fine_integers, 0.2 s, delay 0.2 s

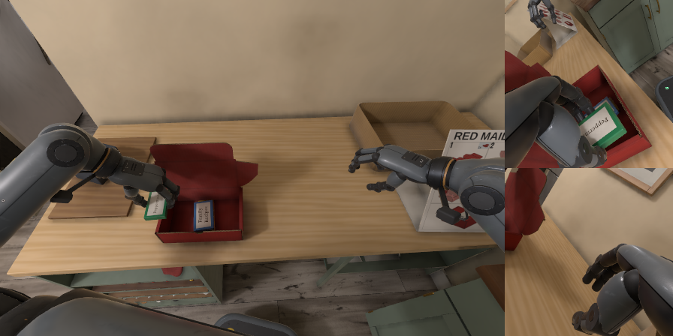R 499 -187 989, 23 30 -93, 58 72 38, 41, tips 17 18 123, 26 76 124, 6 76 124, -13 40 67. L 350 305 943, 0 2 -100, -30 95 1, 45, tips 16 -14 124, 26 -76 125, 6 -75 125, -14 -43 56. Base. Head 12 50. Camera 126 16 1409, 63 13 -77, 21 -98 0
49943,-18739,98852,9823,28066,5513,4149,1663,1800,12313,2621,7614,12429,560,7584,12442,-1308,3996,6652,34965,30464,94330,-4796,31008,243,4497,1619,-1374,12352,2615,-7555,12454,560,-7488,12480,-1354,-4258,5636,0,0,0,2071,8731

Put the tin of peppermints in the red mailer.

49943,-18752,98868,9821,28065,5525,4159,1670,1778,12314,2665,7616,12427,560,7633,12436,-1325,4019,6716,37899,22516,93588,-5155,30832,82,2972,1720,-2978,12153,2619,-6795,12352,560,-6681,12280,-1338,-4221,5691,-5,2,-3,2064,8730
